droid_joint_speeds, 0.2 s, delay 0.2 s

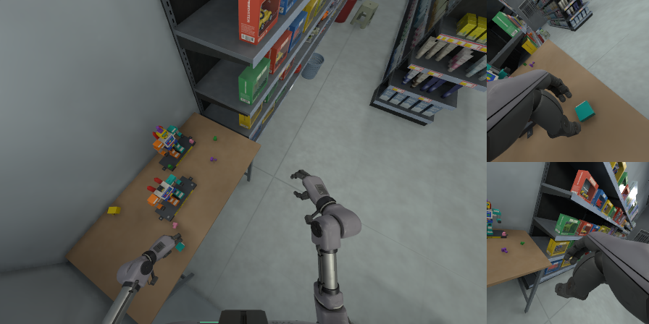R joints -21 4 136 20 -58 0, 404 -214 331, 31 29 -90, 94 7 34, 50, tips 15 15 124, 23 79 125, 5 79 125, -11 40 66, -27 37 60. L joints -43 28 102 61 -30 -58, 164 348 56, 0 0 -100, -80 60 0, 53, tips 15 -13 124, 24 -81 125, 5 -81 126, -11 -40 66, -27 -38 59. Torso joints 670. Base. Head 0 66. Camera 219 0 980, 41 0 -91, 0 -100 0

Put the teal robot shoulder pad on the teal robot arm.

[0.00, 0.02, 0.00, 0.00, 0.00, 0.02, 0.48, 0.000, 0.000, 0.000, 0.000, 0.000, 0.000, 0.000, 0.000, 0.000, 0.000, 0.000, 0.000, 0.000, 0.000, 0.000, 0.12, -0.19, -0.21, 0.07, -0.03, -0.27, 0.45, 0.000, 0.000, 0.000, 0.000, 0.000, 0.000, 0.000, 0.000, 0.000, 0.000, 0.000, 0.000, 0.000, 0.000, 0.000, -0.001, 0.000, 0.000, 0.00, 0.00, 0.00]
